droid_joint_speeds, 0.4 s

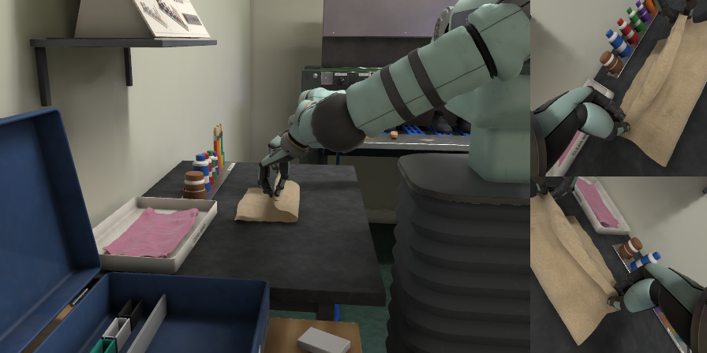R joints 5 56 -12 104 72 -63 18, 430 -370 72, 0 0 -100, 95 32 0, 0, tips 14 36 104, 18 48 105, 4 44 105. L joints 64 1 -76 75 50 -87 99, 425 -156 72, -1 1 -100, -95 31 1, 0, tips 13 -34 104, 17 -46 104, 4 -43 105. Torso joints 362. Base. Camera 311 949 413, 12 -96 -26, -99 -12 0

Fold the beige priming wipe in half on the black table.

[0.30, -0.24, -0.16, -0.51, -0.04, 0.12, -0.29, 1.00, 0.000, 0.000, 0.000, 0.000, 0.000, 0.000, 0.000, 0.000, 0.000, 0.04, -0.13, -0.10, -0.58, -0.11, 0.57, -0.30, 1.00, 0.000, 0.000, 0.000, 0.000, 0.000, 0.000, 0.000, 0.000, 0.000, 0.000, 0.000, 0.000, 0.000]
